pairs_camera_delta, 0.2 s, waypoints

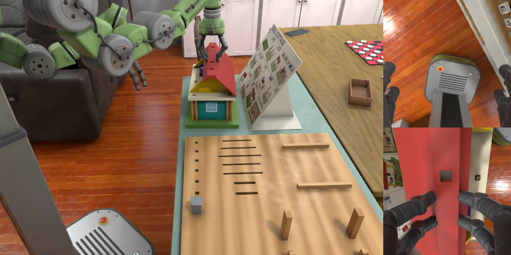R 78 -270 1190, 4 82 57, -100 -1 8, 24, tips 19 -20 146, 18 20 145, -18 20 146, -18 -20 145. L -256 -185 1253, 4 82 57, 82 30 -49, 126, tips 18 74 147, 18 -74 147, -18 -74 147, -18 74 147. Base. Camera 679, -4 -82 -57

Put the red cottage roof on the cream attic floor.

R: position x=+0 y=+9 z=+6 rotation rx=-0.4 ry=+0.4 rz=-0.1 grip=-15 thumb thumb_x=+0 thumb_y=+21 thumb_z=-9 index index_x=+0 index_y=-29 index_z=-14 middle middle_x=+0 middle_y=-30 middle_z=-14 ring ring_x=+0 ring_y=+30 ring_z=-14 | L: position x=+0 y=+0 z=-1 rotation rx=+0.0 ry=+0.1 rz=+0.5 | base forward=+0 left=+0 turn_left=+0.0
